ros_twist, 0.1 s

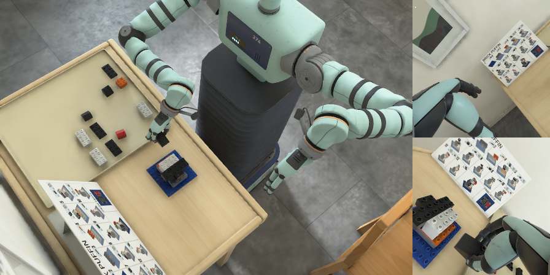R 446 -20 963, 0 0 -100, 100 -7 0, 27, tips 13 18 104, 18 57 105, 3 58 105. L 399 396 1288, 0 0 -100, -100 0 0, 81, tips 13 10 103, 18 -89 104, 3 -90 105. Base. Camera 876 514 2324, -36 -28 -89, -72 69 7

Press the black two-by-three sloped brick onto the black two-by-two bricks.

right_twist: {linear: {x: 0.060, y: 0.214, z: 0.017}, angular: {x: 0.00, y: 0.00, z: 0.00}}
right_gripper: {position: 0.012}
right_thumb: {thumb_x: 0.000, thumb_y: 0.000, thumb_z: 0.000}
right_index: {index_x: 0.000, index_y: 0.000, index_z: 0.000}
right_middle: {middle_x: 0.000, middle_y: 0.000, middle_z: 0.000}
left_twist: {linear: {x: 0.000, y: 0.000, z: 0.000}, angular: {x: 0.00, y: 0.00, z: 0.00}}
left_gripper: {position: 0.081}
left_thumb: {thumb_x: 0.000, thumb_y: 0.000, thumb_z: 0.000}
left_index: {index_x: 0.000, index_y: 0.000, index_z: 0.000}
left_middle: {middle_x: 0.000, middle_y: 0.000, middle_z: 0.000}
cmd_vel: {linear: {x: 0.000, y: 0.000}, angular: {z: 0.00}}
